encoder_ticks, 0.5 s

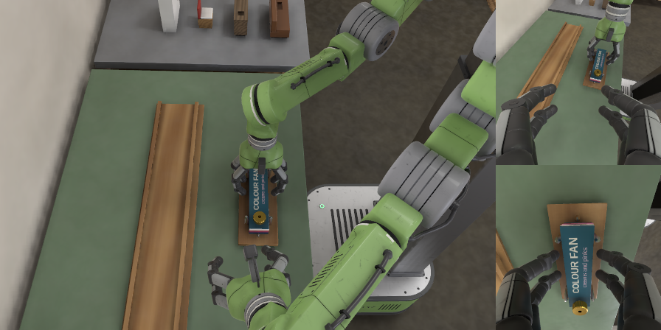R joints -41 -3 51 48 41 -112 -101, 419 130 48, 0 12 -99, -100 2 0, 55, tips 19 -36 147, 18 36 147, -18 36 147, -18 -36 147. L joints 47 4 77 13 109 -157 46, 458 383 200, 17 -69 -70, -97 -24 0, 67, tips 18 42 147, 18 -41 147, -18 -42 147, -18 42 146. Torso joints 766. Base. Camera 476 651 931, -3 -55 -84, -100 2 3
1577,2014,2630,2598,2519,774,903,55,19,-36,147,18,36,147,-18,36,147,-18,-36,147,2582,2090,2925,2200,3289,264,2570,67,18,42,147,18,-41,147,-18,-42,147,-18,42,146,766,0,0,2048

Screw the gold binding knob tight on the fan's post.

1522,2122,2618,2503,2505,714,987,56,19,-36,147,18,36,147,-18,36,147,-18,-36,147,2582,2092,2922,2200,3288,264,2570,68,18,42,147,18,-42,147,-18,-42,147,-18,42,147,766,0,0,2048
